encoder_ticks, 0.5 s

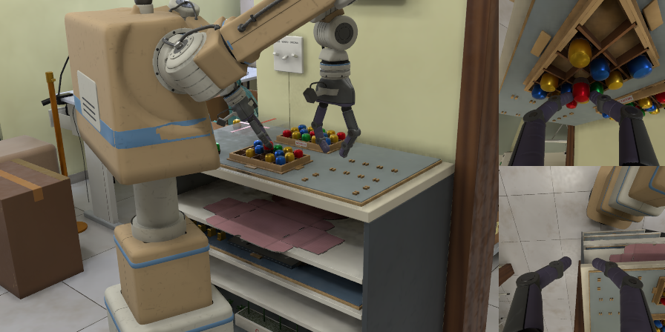R joints 131 38 -118 127 -70 24 71, 316 -260 183, 0 0 -100, -26 96 0, 30, tips 0 -24 146, 0 23 146. L joints 100 42 -118 131 -50 -37 54, 397 196 68, 49 -22 -84, 41 91 0, 22, tips 0 19 146, 0 -20 146. Torso joints 551. Base. Camera -339 -1240 550, 40 86 -32, 90 -44 -4
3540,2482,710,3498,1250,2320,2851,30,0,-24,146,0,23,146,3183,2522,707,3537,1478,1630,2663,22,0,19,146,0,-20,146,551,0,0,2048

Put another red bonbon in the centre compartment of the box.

3538,2482,709,3499,1251,2318,2852,30,0,-23,146,0,23,146,3139,2521,685,3512,1533,1591,2607,7,0,14,145,0,-14,145,552,0,0,2048
